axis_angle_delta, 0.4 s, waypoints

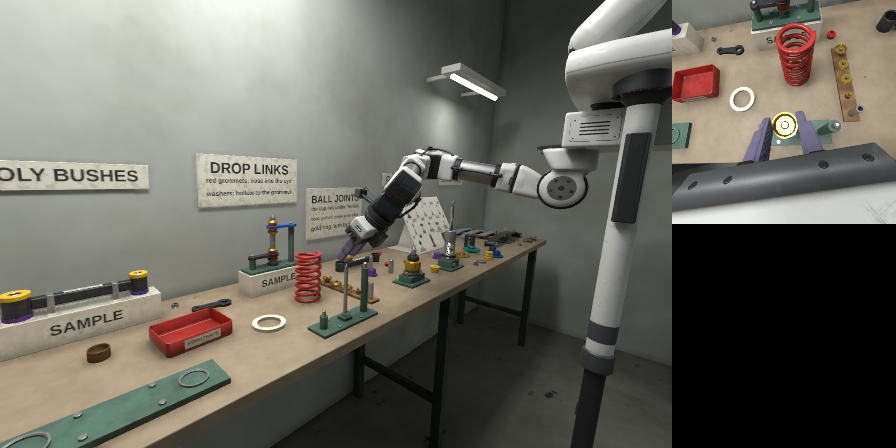R 619 420 923, 64 4 -77, 8 -100 1, 33. Base. Camera 127 1017 1119, 66 -74 -15, -74 -67 2

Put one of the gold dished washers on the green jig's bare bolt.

position: -0.1 0.0 -9.0; gripper: 0.0
